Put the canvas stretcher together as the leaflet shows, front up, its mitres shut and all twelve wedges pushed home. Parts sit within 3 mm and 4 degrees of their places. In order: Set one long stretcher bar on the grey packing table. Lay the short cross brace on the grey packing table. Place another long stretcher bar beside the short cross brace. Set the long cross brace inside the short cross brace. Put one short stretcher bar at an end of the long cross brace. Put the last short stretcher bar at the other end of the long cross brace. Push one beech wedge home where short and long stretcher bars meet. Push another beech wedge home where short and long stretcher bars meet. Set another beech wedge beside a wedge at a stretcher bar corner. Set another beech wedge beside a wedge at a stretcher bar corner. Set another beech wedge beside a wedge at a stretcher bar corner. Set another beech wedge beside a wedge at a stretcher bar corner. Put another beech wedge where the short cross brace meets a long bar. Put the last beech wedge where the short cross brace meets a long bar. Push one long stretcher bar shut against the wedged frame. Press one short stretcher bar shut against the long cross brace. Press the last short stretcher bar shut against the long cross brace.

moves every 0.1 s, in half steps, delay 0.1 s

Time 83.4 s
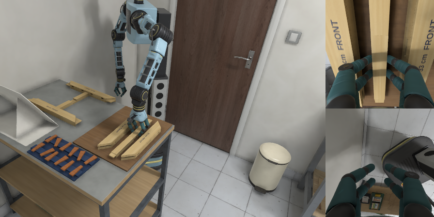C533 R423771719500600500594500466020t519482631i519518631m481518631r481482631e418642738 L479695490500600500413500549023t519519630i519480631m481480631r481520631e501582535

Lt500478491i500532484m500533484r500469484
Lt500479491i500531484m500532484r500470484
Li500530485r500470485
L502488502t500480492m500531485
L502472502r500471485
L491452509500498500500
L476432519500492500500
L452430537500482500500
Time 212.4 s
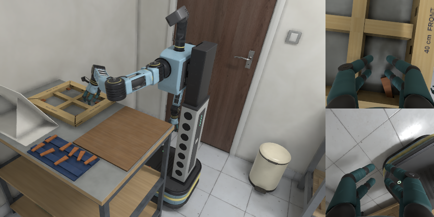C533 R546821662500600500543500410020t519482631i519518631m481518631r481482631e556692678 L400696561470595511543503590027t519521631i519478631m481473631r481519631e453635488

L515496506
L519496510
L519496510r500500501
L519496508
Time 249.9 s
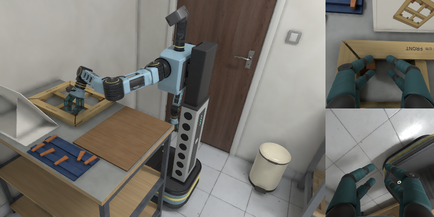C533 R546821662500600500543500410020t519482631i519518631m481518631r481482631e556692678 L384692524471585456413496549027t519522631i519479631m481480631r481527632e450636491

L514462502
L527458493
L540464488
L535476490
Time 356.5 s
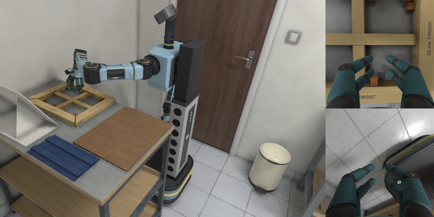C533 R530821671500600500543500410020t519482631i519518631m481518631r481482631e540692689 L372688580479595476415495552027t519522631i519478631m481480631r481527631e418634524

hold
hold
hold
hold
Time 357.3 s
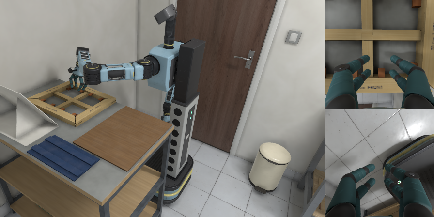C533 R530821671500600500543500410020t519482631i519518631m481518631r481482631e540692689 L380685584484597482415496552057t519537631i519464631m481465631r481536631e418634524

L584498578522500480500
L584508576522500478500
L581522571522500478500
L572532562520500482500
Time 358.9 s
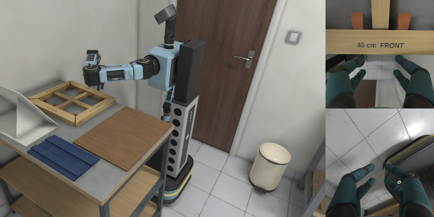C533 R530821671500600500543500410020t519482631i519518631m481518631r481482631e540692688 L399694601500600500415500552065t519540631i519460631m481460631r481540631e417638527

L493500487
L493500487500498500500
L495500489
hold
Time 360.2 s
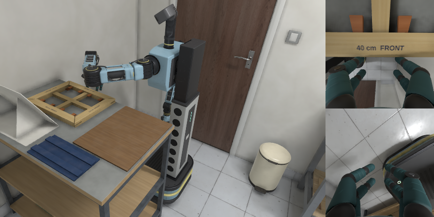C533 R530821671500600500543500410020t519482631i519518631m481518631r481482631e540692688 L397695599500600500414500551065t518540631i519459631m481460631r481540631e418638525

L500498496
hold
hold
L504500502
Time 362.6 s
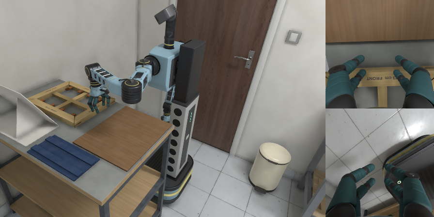C533 R530821671500600500543500410020t519482631i519518631m481518631r481482631e540692689 L423688528513599492448500414065t519540631i519459631m481460631r481540631e473633482

hold
hold
hold
L502514500
L502528502
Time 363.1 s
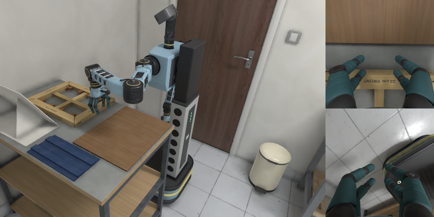C533 R530821671500600500543500410020t519482631i519518631m481518631r481482631e540692689 L423689528513599492449500414065t519540631i519459631m481460631r481540631e473633482

L498532504
L495524508
L491514507
L491506507
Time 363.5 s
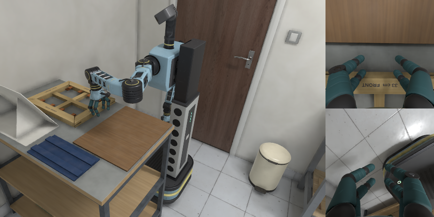C533 R530821671500600500543500410020t519482631i519518631m481518631r481482631e540692689 L423693528514599492449500414065t519540631i519459631m481460631r481540631e472632482

L493500505
hold
hold
hold
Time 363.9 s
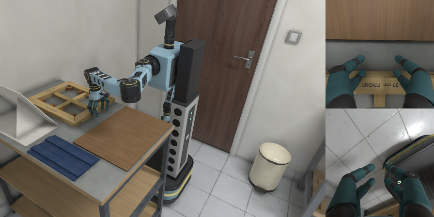C533 R530821671500600500543500410020t519482631i519518631m481518631r481482631e540692689 L422694529514599492449500414065t519540631i519459631m481460631r481540631e470633482

hold
hold
L506500497
L511496495
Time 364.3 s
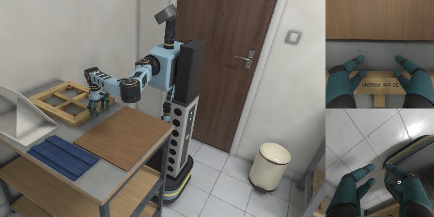C533 R530821671500600500543500410020t519482631i519518631m481518631r481482631e540692689 L422694529513599492449500414065t519540631i519459631m481460631r481540631e470632482

L511482495
L506466497500502500500
L504446498e502510500
L502436500
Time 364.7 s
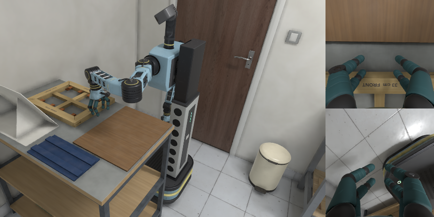C533 R530821671500600500543500410020t519482631i519518631m481518631r481482631e540692689 L423692529513599492449500414065t519540631i519459631m481460631r481540631e472632482

L502448500
hold
hold
hold
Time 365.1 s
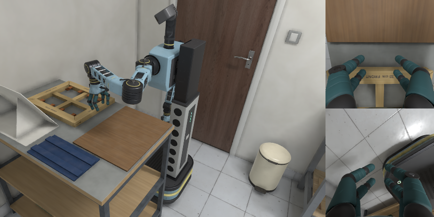C533 R530821671500600500543500410020t519482631i519518631m481518631r481482631e540692688 L423683528513599492449500414065t519540631i519459631m481460631r481540631e472634482

hold
B501500500
B507497500
B519492500
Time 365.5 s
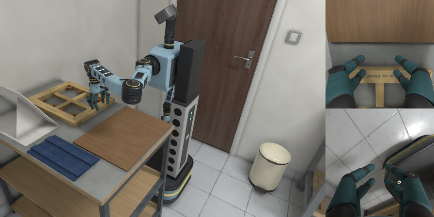C533 R530821672500600500543500410020t519482631i519518631m481518631r481482631e540692689 L423683529513599492449500414065t519540631i519459631m481460631r481540631e471634483

B532486499
B544481499
B551477499
B555476499
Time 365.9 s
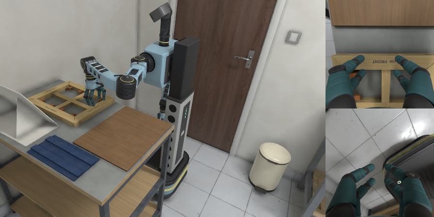C533 R519821687500600500543500410020t519482631i519518631m481518631r481482631e529692704 L411683545513599492448500414065t519540631i519459631m481460631r481540631e460634498

B554477499
B549479500
B541482500
B530487499
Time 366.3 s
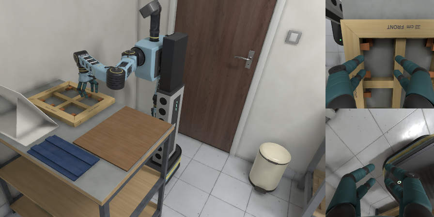C533 R505821706500600499543499410020t519482631i519518631m481518631r481482631e516692723 L397683564514599492448500414065t519540631i519459631m481460631r481540631e447634516

B517493499
hold
hold
hold
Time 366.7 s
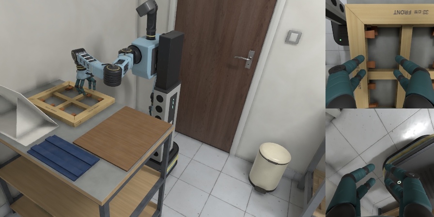C533 R503821709500600500543500409020t519482631i519518631m481518631r481482631e513692727 L395683567513599492448500415065t519540631i519459631m481460631r481540631e444634520

hold
hold
hold
L502498500
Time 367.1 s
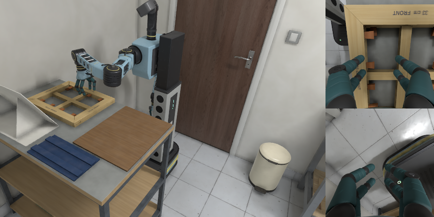C533 R503821709500600500543500409020t519482631i519518631m481518631r481482631e513692726 L395683567513599492448500415065t519540631i519459631m481460631r481540631e443634520

hold
hold
hold
L460494512502500502500
L421490526504500504500
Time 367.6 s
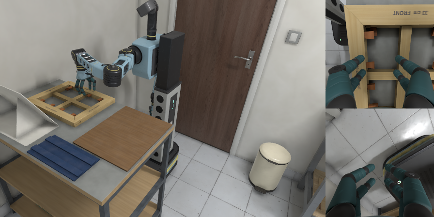C533 R503821709500600500543500409020t519482631i519518631m481518631r481482631e513692726 L394683567513599492448500415065t519540631i519459631m481460631r481540631e442634520

L385492536503500506500
L375496541503500508500
L371500540503500508500
L373502540505500509500
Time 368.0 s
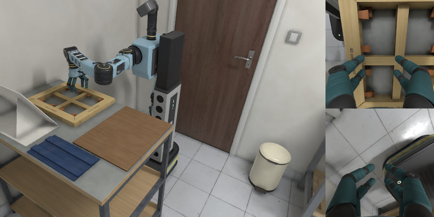C533 R503821709500600500543500409020t519482631i519518631m481518631r481482631e513692726 L377682572511599494448500414065t519540631i519459631m481460631r481540631e425633526

L373504540505500511500
L373506540505498511500
L373508540505498511500
L373510540503500510500
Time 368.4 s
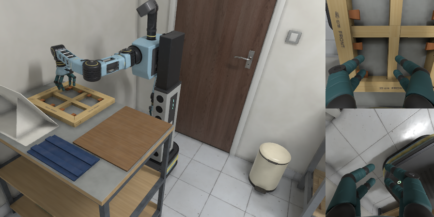C533 R503821709500600500543500410020t519482631i519518631m481518631r481482631e513692726 L355683579508600497449501414065t519540631i519459631m481460631r481540631e410634535

Re500500500 L373514538503500510500e423502580
L373518538503500510500
L379524537503500510500
L392530534503500510500
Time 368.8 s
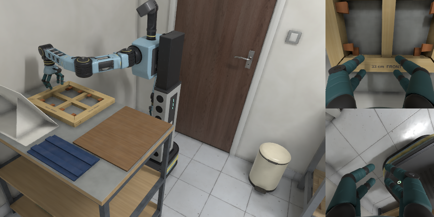C533 R503821709500600500543500410020t519482631i519518631m481518631r481482631e513692726 L334686585505600499449501414065t519540631i519459631m481460631r481540631e397635550

L425524524
L460514512501500508500
hold
hold
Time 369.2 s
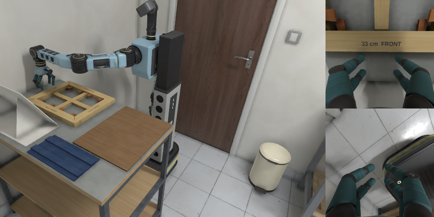C533 R503821709500600500543500410020t519482631i519518631m481518631r481482631e513692726 L322689589501600500449501414065t519540631i519459631m481460631r481540631e392636558

hold
hold
hold
L502498502
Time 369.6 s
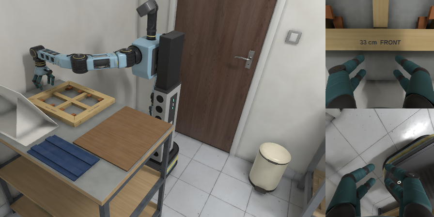C533 R503821709500600500543500409020t519482631i519518631m481518631r481482631e513692726 L322689588500600500449500414065t519540631i519459631m481460631r481540631e392636558

L502498502
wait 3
L502514500
L502530498500498500500
L507532495
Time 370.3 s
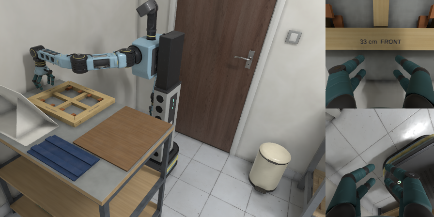C533 R503821709500600500543500409020t519482631i519518631m481518631r481482631e513692726 L322691589500600500449500414065t519540631i519459631m481460631r481540631e392636558

L513520493
L517508492
L517500492
hold
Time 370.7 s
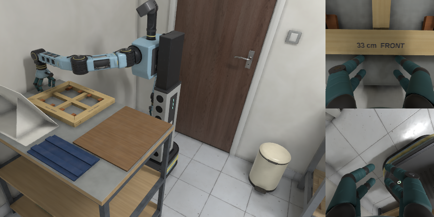C533 R503821709500600500543500410020t519482631i519518631m481518631r481482631e513692726 L323694588500600500449500414065t519540631i519459631m481460631r481540631e393637555

L506498497
hold
hold
hold
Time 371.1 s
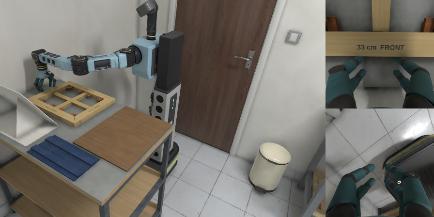C533 R503821709500600500543500409020t519482631i519518631m481518631r481482631e513692726 L324694587500600500449500414065t519540631i519459631m481460631r481540631e394637555

hold
L504498498
hold
hold
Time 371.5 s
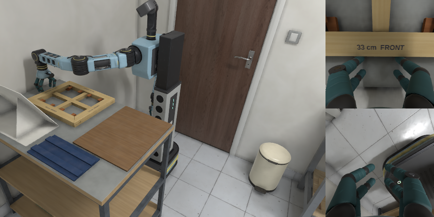C533 R503821709500600500543500409020t519482631i519518631m481518631r481482631e513692726 L324694587500600500449500414065t519540631i519459631m481460631r481540631e394637555

hold
L498498502
L493494505
L493474505
L502452502500504500500
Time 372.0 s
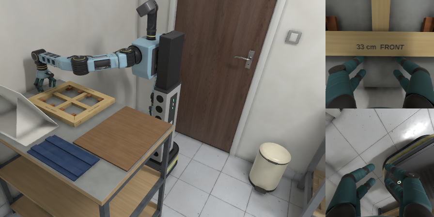C533 R503821709500600500543500410020t519482631i519518631m481518631r481482631e513692726 L323694587500600500449500414065t519540631i519459631m481460631r481540631e393637556

L531434491500524500500
L562426481500548500500
L586424471500568500500
L598424468500576500500
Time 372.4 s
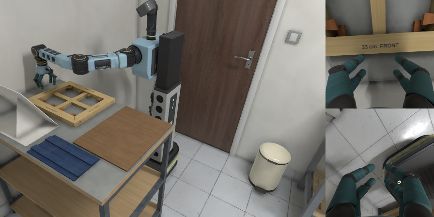C533 R503821709500600500543500410020t519482631i519518631m481518631r481482631e513692726 L328684586500600500437500423065t519540631i519459631m481460631r481540631e398634548

L600428467500578498500
L600430467500580498500
L600432467500580498500
L602432467500580498500
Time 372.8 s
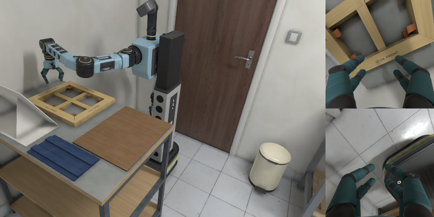C533 R503821709500600500543500409020t519482631i519518631m481518631r481482631e513692726 L344672581499600500410499457065t519540631i519459631m481460631r481540631e408632537

L602434467498580498500
L602438467498580498500
L600440467498582498500
L600442467498582496500
